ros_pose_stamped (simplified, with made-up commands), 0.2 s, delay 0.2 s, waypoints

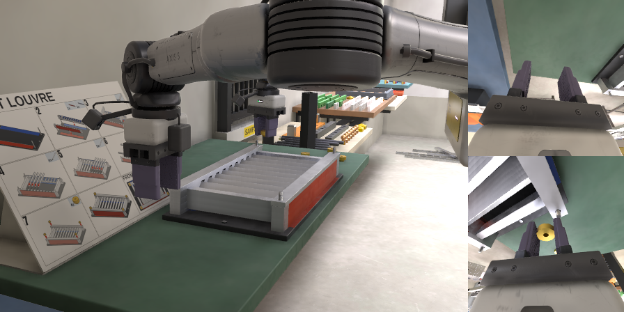R 527 -359 112, 0 0 -100, 91 -42 0, 26. L 520 341 150, 0 0 -100, -11 -99 0, 48. Base. Camera 199 1008 365, 29 -93 -23, -95 -30 2
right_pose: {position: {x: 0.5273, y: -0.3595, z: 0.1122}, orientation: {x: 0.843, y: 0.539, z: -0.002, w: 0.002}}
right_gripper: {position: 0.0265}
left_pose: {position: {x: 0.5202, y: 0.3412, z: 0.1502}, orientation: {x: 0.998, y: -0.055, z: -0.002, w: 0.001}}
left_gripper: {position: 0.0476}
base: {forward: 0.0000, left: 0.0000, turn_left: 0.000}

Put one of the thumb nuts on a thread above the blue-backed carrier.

right_pose: {position: {x: 0.5453, y: -0.2568, z: 0.1221}, orientation: {x: 0.837, y: 0.548, z: 0.000, w: 0.000}}
right_gripper: {position: 0.0166}
left_pose: {position: {x: 0.5197, y: 0.3411, z: 0.1505}, orientation: {x: 0.998, y: -0.056, z: -0.002, w: 0.001}}
base: {forward: 0.0000, left: -0.0001, turn_left: 0.001}
